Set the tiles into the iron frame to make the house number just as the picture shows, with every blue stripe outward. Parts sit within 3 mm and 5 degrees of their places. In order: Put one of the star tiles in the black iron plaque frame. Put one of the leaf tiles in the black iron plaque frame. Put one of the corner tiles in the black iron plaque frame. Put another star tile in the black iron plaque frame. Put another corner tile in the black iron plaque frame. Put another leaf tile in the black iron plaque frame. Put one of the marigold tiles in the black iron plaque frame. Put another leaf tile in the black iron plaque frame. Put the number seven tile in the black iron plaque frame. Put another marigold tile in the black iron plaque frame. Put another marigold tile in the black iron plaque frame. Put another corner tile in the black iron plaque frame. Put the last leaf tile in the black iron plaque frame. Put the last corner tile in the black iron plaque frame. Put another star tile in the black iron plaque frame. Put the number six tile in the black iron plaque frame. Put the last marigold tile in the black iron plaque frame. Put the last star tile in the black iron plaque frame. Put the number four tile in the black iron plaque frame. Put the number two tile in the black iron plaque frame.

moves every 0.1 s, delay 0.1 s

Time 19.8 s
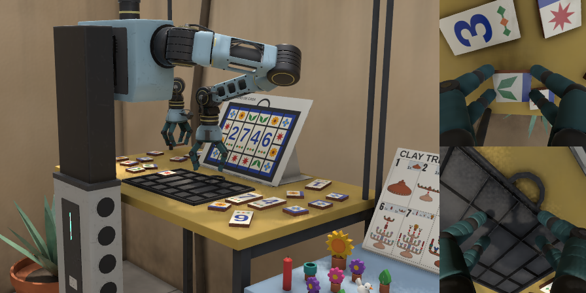C512 R497604677499600500598501480061t519461631i519538631m481539631r481461631e544522621 L459604781500600501438501422043t519529630i519470631m481469631r481530631e386529777

R550501469500533499500 L513500446499453500500
R547501465499532499500 L513501447499453500500
R543501461499533499500 L513501447500453500500
R540501459499533500500 L512501447500453500500
R539501461500533499500 L513500447500453500500
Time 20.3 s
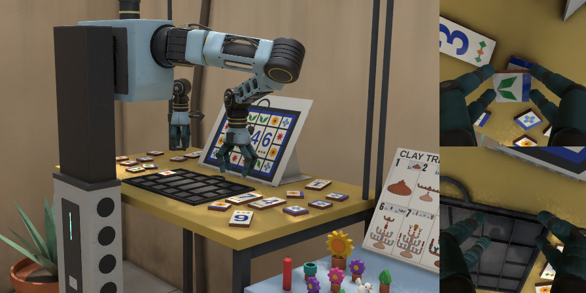C512 R518604663500600500577500436061t519461631i519538631m481539631r481461631e538518594 L465604758500600500502500400043t519529630i519470631m481469631r481530631e393535776

R541501464500533499500 L513500448499453500500
R544501468500533499500 L514500449499453499500
R547501471499533500500 L514501449499453499500
R549500474499534500500 L514501448500453500500
R550500475499534499500 L514501448500453500500
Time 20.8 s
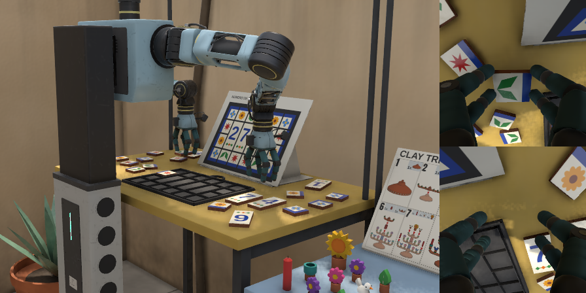C512 R536604649499600500538500407061t519461631i519538631m481539631r481461631e529515580 L471604736500600500565500424043t519529630i519470631m481469631r481530631e405545771

R552500476500534499500 L514500448500453500500
R552501477500533499500 L513500449499453500500
R553500479500533499500 L513500449499453500500
R554501481500533499500 L514501449500453500500e531522468
R556501484500533499500 L514501448500453500500e534515469
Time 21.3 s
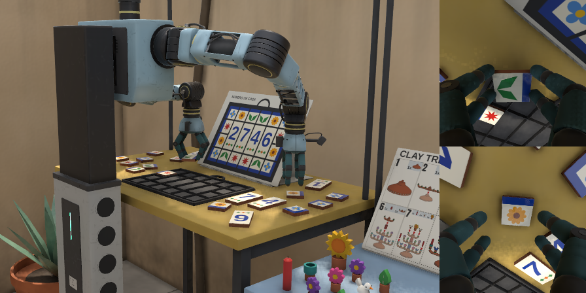C512 R559604639499600500488500401061t519461631i519538631m481539631r481461631e528515579 L477604714500600500599500484043t519529630i519470631m481469631r481530631e418556759

R555503485500532499500 L514501448500453499500e536508471
R550504489499529499500 L513502448500453499500e537501474
R543505491499525499500 L512505451500455499500e535500472
R533505494499519499500e513500518 L510506457499461500500e528499475
R524504496500514499500 L508506467499469500500e521498480
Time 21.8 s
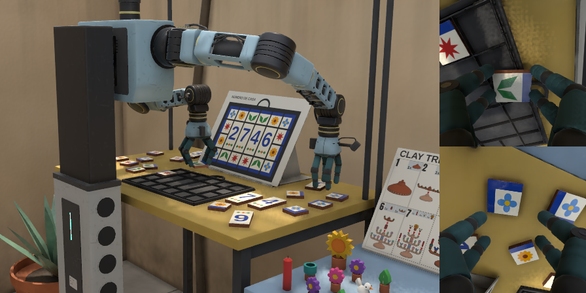C512 R581606633499600500447500415061t519461631i519538631m481539631r481461631e534516586 L484605692500600501587500550043t519529630i519470631m481469631r481530631e433558747

R514502498 L504504480499481499500e513498488
hold
R501500501
hold
hold
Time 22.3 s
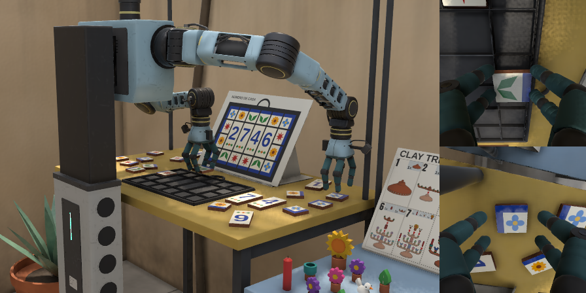C512 R586607633500600500439500420061t519461631i519538631m481539631r481461631e535516589 L486606685501600500573500568043t519529630i519470631m481469631r481530631e436558744

L499501500500500500500
hold
hold
R497500501
hold
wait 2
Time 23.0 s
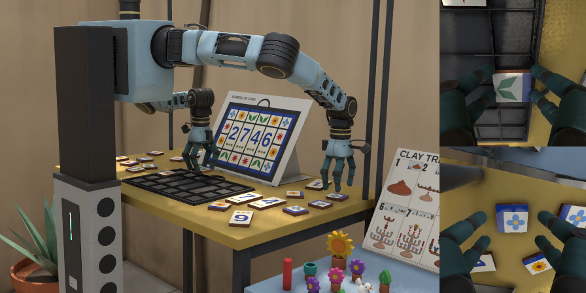C512 R586606633500600500439500420061t519461631i519538631m481539631r481461631e535516588 L486606685500600500573500568043t519529630i519470631m481469631r481530631e436558744

hold
R499511500 L496503503
R499522500 L493506506500501500500
R499524500 L493510506
R499519500t500506500i500494500m500494500r500506500 L495512504
R499511499t500513500i500488500m500488500r500512500 L498513502
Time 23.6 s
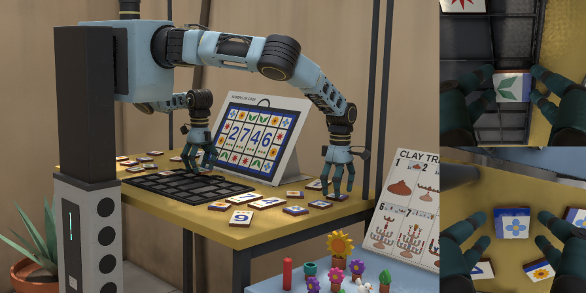C512 R586613633500600500440500420061t519461631i519538631m481539631r481461631e537517591 L484608687500600500574500567043t519529630i519470631m481469631r481530631e434558745

Rm500488500r500512500 L499512501t500493499i500512498m500513497r500487497
R499502500t500503500i500495499m500495499r500505499 L499509500t500498499i500504499m500504499r500496499
Rt500504499i500491498m500491498r500508498 L499506500t500501500i500499500m500499500r500501500
Rt500509498i500484496m500485496r500514497 Lt500503500i500497500m500497500r500503500
Rt500510498i500483497m500484497r500516497 L499501500t500505500i500495500m500495500r500505500
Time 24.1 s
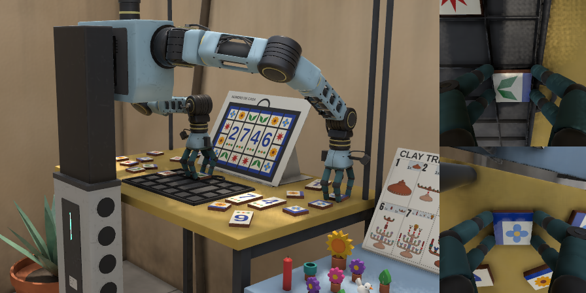C512 R586614633500600500440500420046t519469631i519531631m481531631r481469631e537518592 L484612687500600500574500567046t519530630i519469631m481468631r481532631e434559745

R499501500i500484497 L499494500t500508500i500491500m500492500r500507500
R499500500m500485497 L498488501i500490500m500494500r500506500
R499492500 L496486505i500495500r500503500
R497484500 L494488511i500499500m500499500r500501500
R487482503 L490489520500499500500
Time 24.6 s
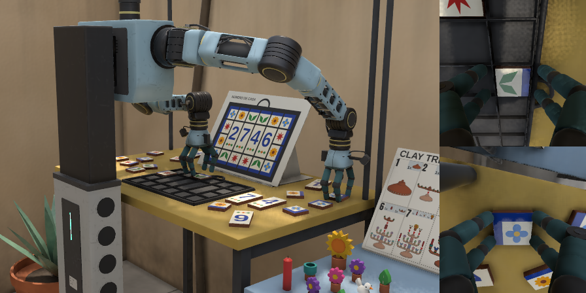C512 R586613633500600500440500420045t519469631i519531631m481530631r481469631e536517591 L484608688501600500574500567062t519539630i519460631m481461631r481538631e433558747

R474483506 L486488528
R456483511 L481491538500498501500
R442482516 L477494545500498501500
R433486522 L475498550500497500500
R430491526 L474499552501497500500
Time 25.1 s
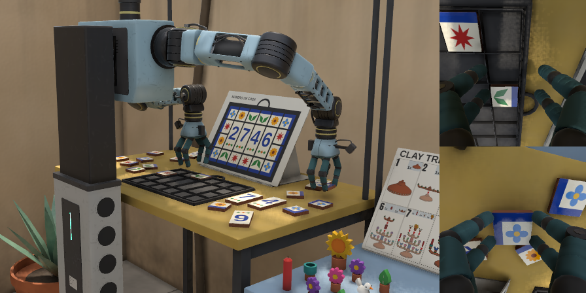C512 R571605637501600500439500420045t519469631i519531631m481530631r481469631e530515581 L477604702500600499572500569062t519539630i519461631m481461631r481538631e422555759

R429497529500498501500 L474500553501497500500
R430499532500495501500 L475501553501497501500
R431500535500487501500 L475501553500497501500
R433501538500479501500e518503524 L474501553500497501500
R434501541500473501500e524503535 L474501553
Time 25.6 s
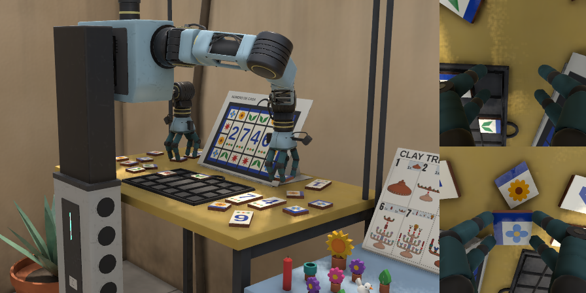C512 R542604650501600500447500415045t519469631i519531631m481530631r481469631e532516584 L466604725500600500569500572062t519539630i519461631m481461631r481538631e402547770

R436501542500470501500 L474501553501498500500
R437501543500469501500 L475501553501497500500
R438501545500469501500 L475501552500497500500
R439500547500469501500 L475501553500497500500
R440500548501469501500e514509579 L474501553500497500500
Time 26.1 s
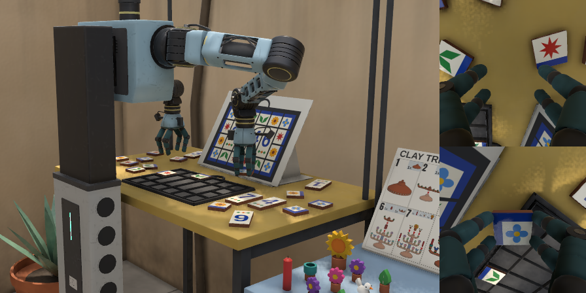C512 R515604669501600499488499401045t519469631i519531631m481530631r481469631e543520609 L456604748500600499566500575062t519539630i519461631m481461631r481538631e383537774

R440501547501469501500 L474500553501497500500
R440501547501469501500 L474500552501497500500
R440501547500469501500 L475501552501497500500
R439501547500469501500 L476502551501497500500
R439502546501469501500 L478504546
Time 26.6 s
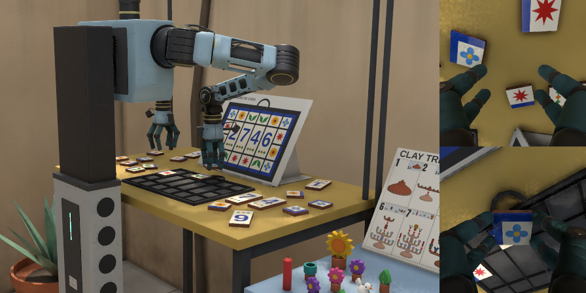C512 R490604689501600499533499406045t519469631i519531631m481530631r481469631e541525644 L445604771500600500563500577062t519539630i519461631m481461631r481538631e371528773

R440504543501470501500e465509569 L481505539500498500500
R447506535501475501500 L485506530500498500500
R458506527501481501500 L488505522
R475505516501488501500 L493504512
R488503507
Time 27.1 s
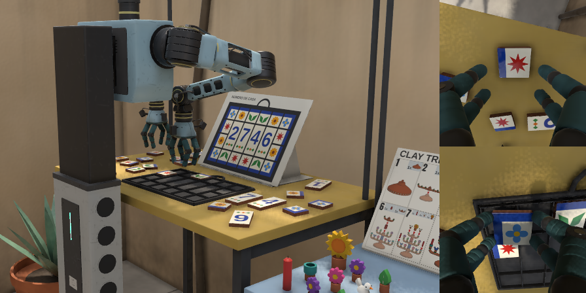C512 R468606705501600499566499425045t519469631i519531631m481530631r481469631e528528667 L438606786500600499561500579062t519539630i519461631m481461631r481538631e367525772

hold
hold
R500501499501500500500 L500500499
hold
hold
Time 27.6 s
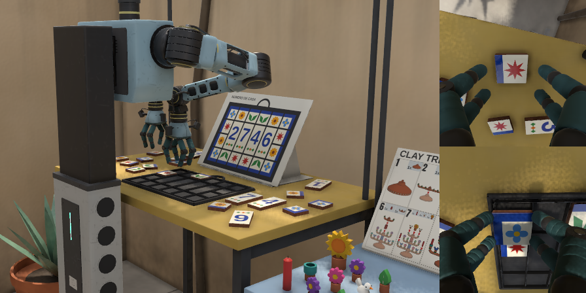C512 R466606706500600500568500427045t519469631i519531631m481530631r481469631e527529667 L438606786500600500561500579062t519539630i519461631m481461631r481538631e367525772

hold
hold
hold
R501501498
hold
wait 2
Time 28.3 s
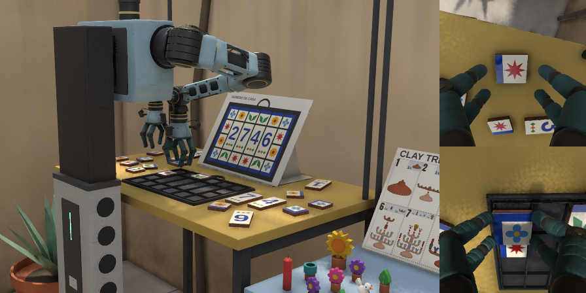C512 R466606706500600500568500427045t519469631i519531631m481530631r481469631e528529667 L438606786500600500561500579062t519539630i519461631m481461631r481538631e367525772

hold
R501507499 L497504499
R501514499 L495509500500499500500
R501517499 L495516500
R500515499t500507499i500488498m500489498r500511498 L497519500
R500510499t500502500i500496500m500496500r500504500 L498519499
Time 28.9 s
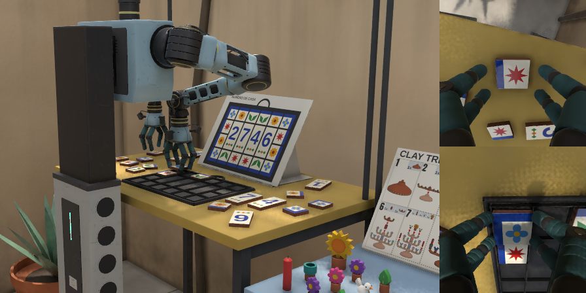C512 R467611706500600500568500427045t519469631i519531631m481530631r481469631e527531667 L436610787500600499560500580062t519539630i519461631m481461631r481538631e367526772

Rt500499500i500501500m500501500r500499500 L499515499501500500500t500493500i500506500m500506500r500494500
Rt500497500i500503500m500503500r500497500 L500510499t500487500i500512500m500512500r500488500
Rt500495500i500505500m500505500r500495500 Li500512500m500512500
R499494499t500493500i500507500m500507500r500492500 L500503499t500497500i500506500m500506500r500494500
R501487498t500493500i500505500r500491500 Lt500495499i500511498m500511498r500490498
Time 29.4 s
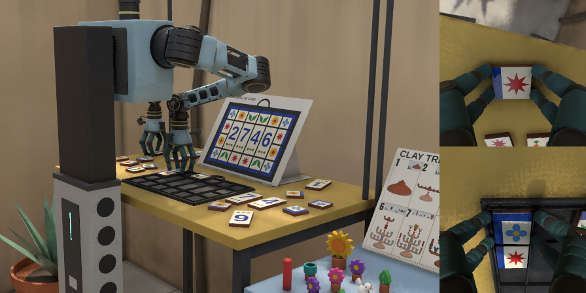C512 R467612706500600500568500427055t519464631i519535631m481535631r481465631e527531667 L436614787500600500560500580047t519530631i519467631m481468631r481531631e368528772

R510483493500506500500t500496500m500503500r500495500 Lt500491498i500518496m500517496r500484496
R522484486500513500500t500499500r500499500 Lt500490498
R539486474500523500500
R551489462500531500500 L500500499
R557494452500535500500 L500493499
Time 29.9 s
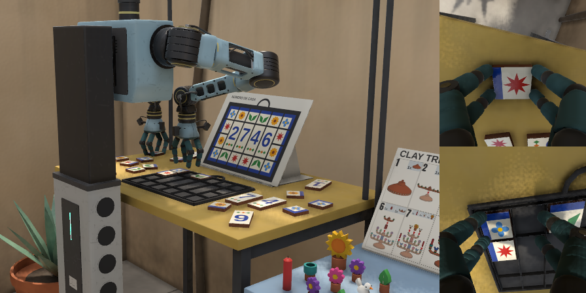C512 R478605699500600501550501413061t519461631i519538631m481538631r481461631e536527655 L436614787500600500560500580045t519530630i519469631m481469631r481530631e368528772

R559498446499536500500 L501484497
R558500443499535500500e519487415 L504478489
R557500442499535500500e510484410 L509478478500501500500
R558501444499535500500e499484411 L516481461500503500500
R560501446499535499500 L523485447500504500500
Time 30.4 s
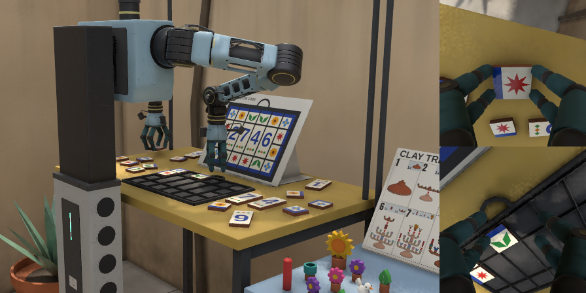C512 R503604676499600501500501400061t519461631i519538631m481538631r481461631e544521618 L439607780500600501561499579045t519530631i519469631m481469631r481530631e367526772

R559502445499535499500 L528490436500505500500
R558501444499536499500 L530495432499505500500e530520506
R561501447499538500500 L530499430499505501500
R565501453499541500500 L530500430500505500500
R569502465499543500500 L530501430500505500500
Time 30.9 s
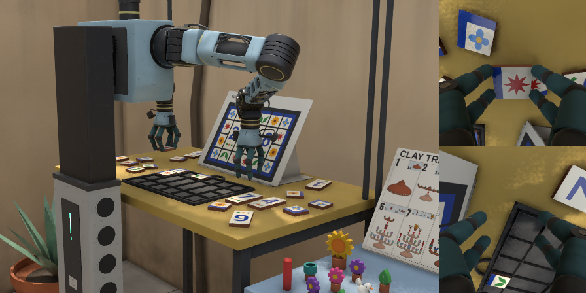C512 R529604654499600501448500415061t519461631i519538631m481538631r481461631e533516585 L452604752500600501567500575045t519530630i519469631m481469631r481530631e380535774

R571502479499542499500 L531501430500505500500
R572503499499533499500 L530501430499505500500
R569504516499522499500 L530502432499505499500
R557506527500511499500e525499539 L525505442499504499500
R541506529e521499537 L519508456499503499500
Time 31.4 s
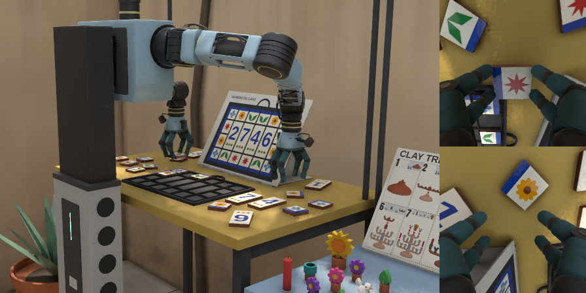C512 R558605654499600500416499445061t519461631i519538631m481538631r481461631e536516590 L465605723500600501572500570045t519530630i519469631m481469631r481530631e403549769

R523504521e513499525 L510507473499502500500
R510502511e506502513
hold
hold
hold
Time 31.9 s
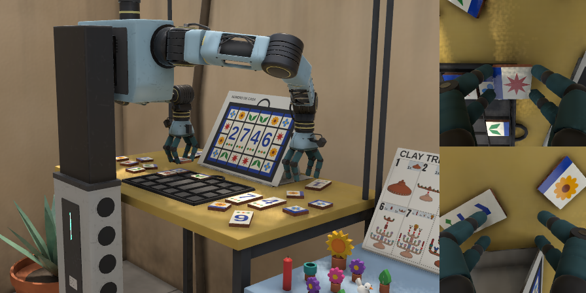C512 R564606659500600500416500446061t519461631i519538631m481538631r481461631e539516596 L467606717500600500573500568045t519530630i519469631m481469631r481530631e409552765

hold
hold
hold
R498500500 L499501500
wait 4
B494496500
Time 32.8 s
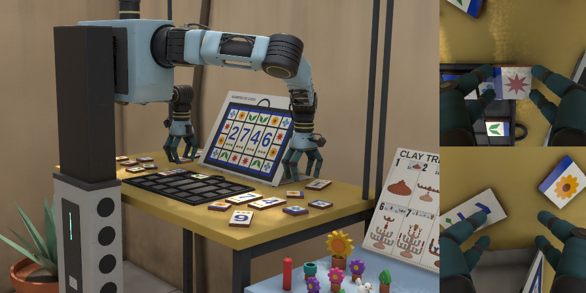C512 R564606659500600500416500446061t519461631i519538631m481538631r481461631e539516596 L467606717500600500573500568045t519530631i519469631m481469631r481530631e409552766

B485489500
L498500498 B474482500
B465475500
B458470500
L499500498501500500500 B452466500
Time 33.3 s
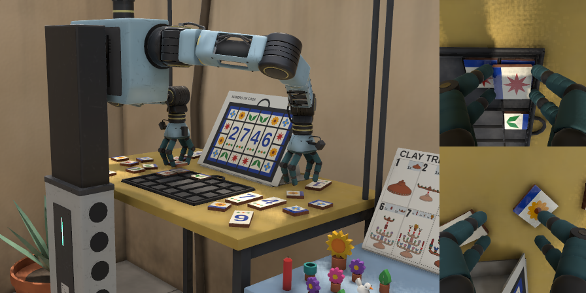C512 R560606641500600500416500446061t519461631i519538631m481538631r481461631e535516578 L463606699500600500573500568045t519530630i519469631m481469631r481530631e404552748

B449464500
B449464500
B451465500
L500501501 B455468500
B461472500
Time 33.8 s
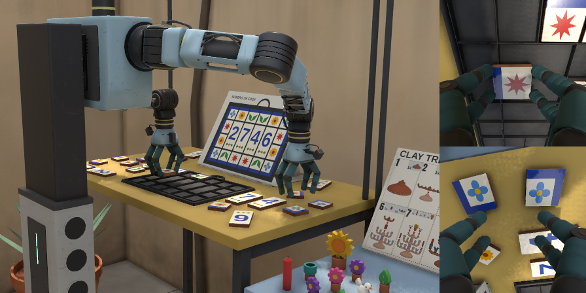C512 R553606609500600500416500446061t519461631i519538631m481538631r481461631e528516546 L456606666500600501573500568045t519530631i519469631m481469631r481530631e398552716

R499501501 B469478500
B479485500
B490493500
hold
hold
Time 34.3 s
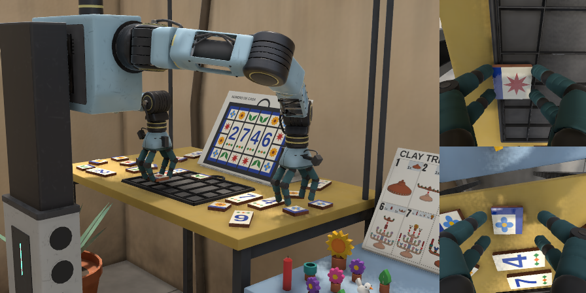C512 R550606597500600500416500446061t519461631i519538631m481538631r481461631e525516534 L454606655500600501573500568045t519530630i519469631m481469631r481530631e395552704

hold
hold
R500504500 L500502501500501500500
R502509503 L502506504500502500500
R502515504500499500500 L502510505
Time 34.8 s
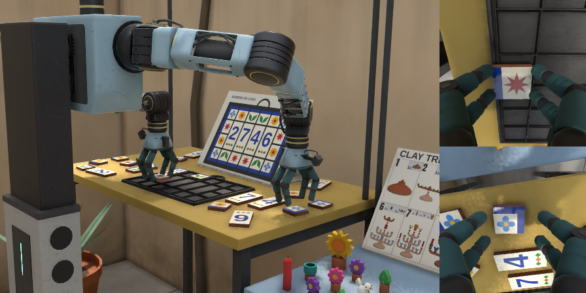C512 R551607598500600500416500446061t519461631i519538631m481538631r481461631e526516535 L454607656500600500574500568045t519530630i519469631m481469631r481530631e395552704

R500519502 L501512503500501499500
R499518500 L499512500
R499515499t500506500i500494500m500494500r500506500 L499512499t500493499i500512498m500512498r500488498
R499510499t500512500i500488500m500488500r500512500 L498509499t500498500i500504500m500504500r500496500
R499506500t500512500r500512500 L499506500t500501500i500499500m500499500r500501500
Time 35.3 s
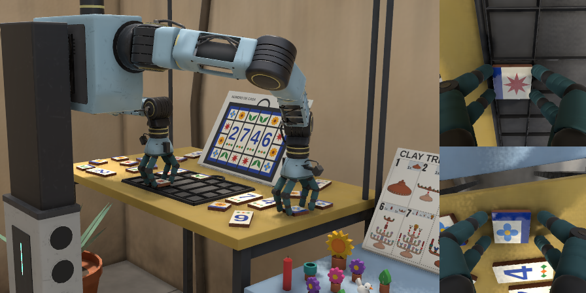C512 R551614598500600500416500445052t519466631i519534631m481534631r481465631e527519538 L455611657500600500574500567046t519530631i519468631m481469631r481531631e394553703

Rt500503500i500495500m500495500r500505500 Lt500503500i500497500m500497500r500503500
Rt500505499i500490498m500491498r500509498 L499500500t500505500i500495500m500495500r500505500
Rt500509498i500484496m500484496r500515496 L499494500t500508500i500493500m500493500r500507500
Rt500510498i500483496m500484496r500516496 L498487501t500506500i500495500
L492483506m500497500
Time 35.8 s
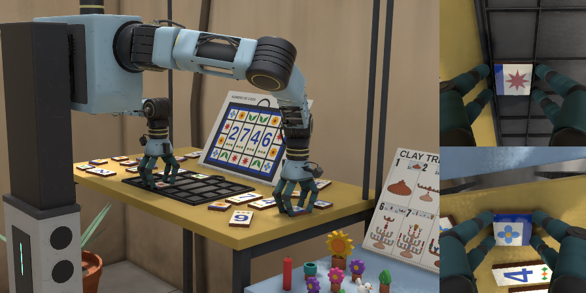C512 R551614598500600500416500445045t519469631i519531631m481530631r481469631e527519538 L454610657500600500574500567060t519538631i519462631m481462631r481537631e394553704

R499500500 L482483514r500501500
R499492500 L469486527
R498484500 L457490537
R490478504 L450494544500501501500
R479478508500499500500 L448497548
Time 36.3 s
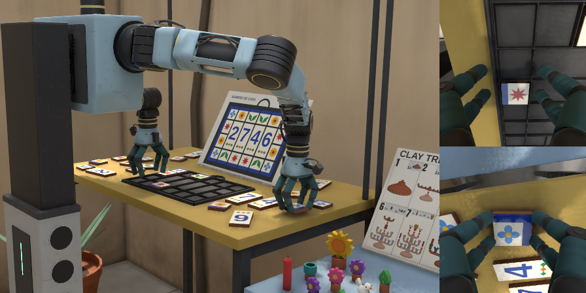C512 R550610599500600500416500445045t519469631i519531631m481530631r481469631e526517537 L442604668501600500574499567062t519539631i519461631m481462631r481538631e377544710

R462481515500497500500 L451500552
R449484520500496500500 L454501555
R439490524500495500500 L454501554
R434495526500495500500e507500517 L450500551
R431499527500495501500e509503527 L445500545501501500500
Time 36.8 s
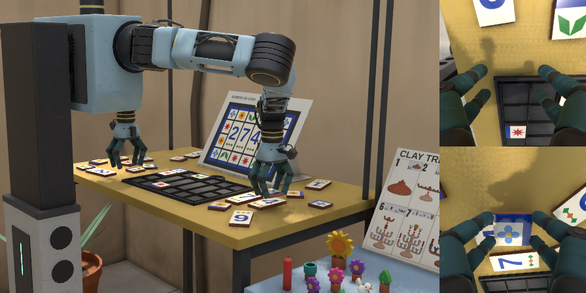C512 R530604607501600500420501441045t519469631i519531631m481530631r481469631e527517538 L421604691500600500575500566062t519539631i519461631m481462631r481538631e351525709

R431500527500495501500e510505534 L441500540
R431501526500495501500e510506539 L439501538
R432501526500495501500 L440501539
R432501526500495501500 L442502542
R433503526500495501500 L446503543500501500500
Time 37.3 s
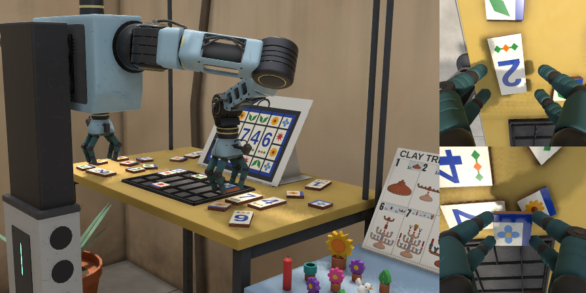C512 R500604619501600500424500435045t519469631i519531631m481530631r481469631e531520556 L396604709501600500575499566062t519539631i519461631m481462631r481538631e335504698

R443506522501496501500 L454505538e490483485
R456508517501497501500 L465506530e493492490
R474507509 L479505517
L490503507
R497502500
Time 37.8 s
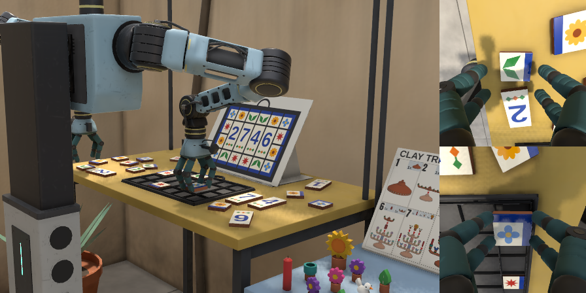C512 R483606626500600500427500432045t519470631i519531631m481530631r481469631e530526571 L382606720501600500576499565062t519539631i519461631m481462631r481538631e332500694

hold
L500501499
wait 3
R501501499 L501501498
hold
hold
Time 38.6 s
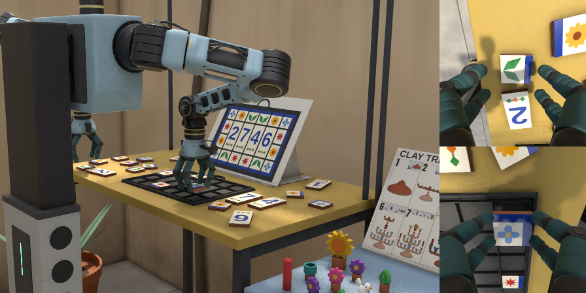C512 R483606626500600500427500432045t519469631i519531631m481530631r481469631e530526571 L382606720501600500576499565062t519539631i519461631m481462631r481538631e332500694

hold
R501508499500499500500 L500505502
R501515498 L500509505500500501500
R501518498 L500516505
R500515499t500507499i500488498m500489498r500512498 L500520503
